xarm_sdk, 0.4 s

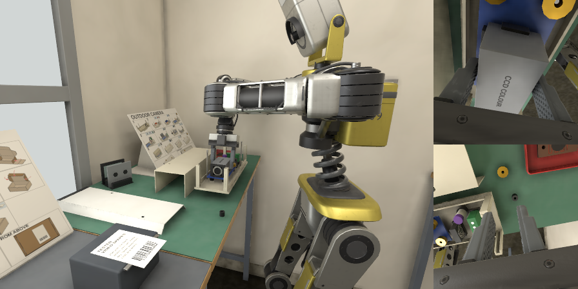R 341 -420 203, 0 0 -100, -21 -98 0, 28. L 324 -140 89, 5 25 -97, -98 22 1, 64. Base. Camera 271 694 368, 9 -97 -23, -100 -9 2
right.set_servo_cartesian([341.1, -420.4, 202.8, 179.8, -0.1, -12.0])
right.set_gripper_position(218)
left.set_servo_cartesian([324.2, -140.3, 88.8, 179.5, 14.8, -102.6])
left.set_gripper_position(493)
base.move(0.0, 0.0, 0.0)

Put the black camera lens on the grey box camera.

right.set_servo_cartesian([341.0, -420.4, 202.9, 179.8, -0.1, -12.0])
left.set_servo_cartesian([324.2, -140.7, 118.2, 179.4, 14.9, -102.7])
base.move(0.1, 0.0, 0.0)
